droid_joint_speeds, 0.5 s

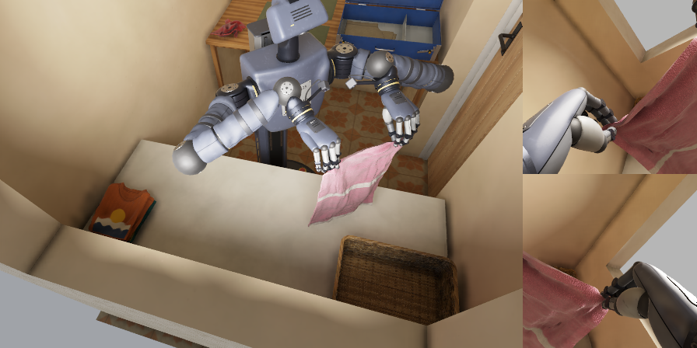R joints 108 44 -66 125 62 -93 69, 494 -110 447, 42 6 -91, 90 13 42, 0, tips 14 45 125, 24 56 127, 4 47 125, -13 47 122, -28 49 109. L joints 93 39 -54 129 53 -102 66, 492 109 417, 42 -6 -91, -90 12 -42, 3, tips 12 -43 122, 20 -59 125, 4 -61 126, -13 -55 122, -28 -56 109. Torso joints 657. Base. Camera 861 -452 1110, -53 20 -82, 43 90 -6

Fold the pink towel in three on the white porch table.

[0.00, 0.00, 0.00, 0.00, 0.00, 0.00, 0.00, 1.00, 0.000, 0.000, 0.000, 0.000, 0.000, 0.000, 0.000, 0.000, 0.000, 0.000, 0.000, 0.000, 0.000, 0.000, 0.000, 0.00, 0.00, 0.00, 0.00, -0.01, 0.00, 0.00, 1.00, 0.000, 0.000, 0.000, 0.000, 0.000, 0.000, 0.000, 0.000, 0.000, 0.000, 0.000, 0.000, 0.000, 0.000, 0.000, 0.000, 0.000, 0.000, 0.000]
